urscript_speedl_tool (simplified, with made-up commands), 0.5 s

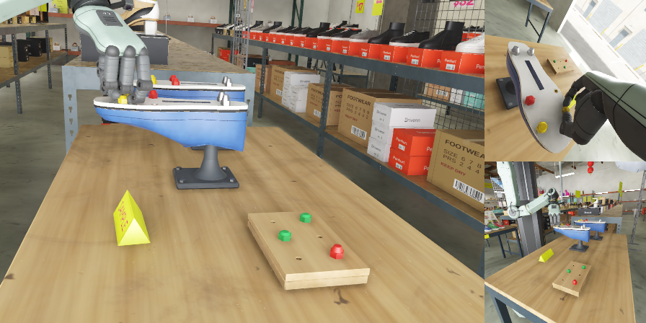R -198 141 775, 0 100 0, 71 0 -71, 4, tips 16 40 128, 27 70 131, 8 54 76, -14 52 67. Base. Camera 297, 2 29 96, 100 -6 0

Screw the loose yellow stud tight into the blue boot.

speedl(in_tool([0.002, 0.013, -0.060, 0.00, 0.00, 0.00]), a=5)
rq_move(244)
set_thumb([-0.021, -0.030, 0.012])
set_index([-0.002, 0.030, 0.016])
set_middle([0.000, 0.000, 0.000])
set_ring([0.000, 0.000, 0.000])
set_base([0.000, 0.000, 0.000])
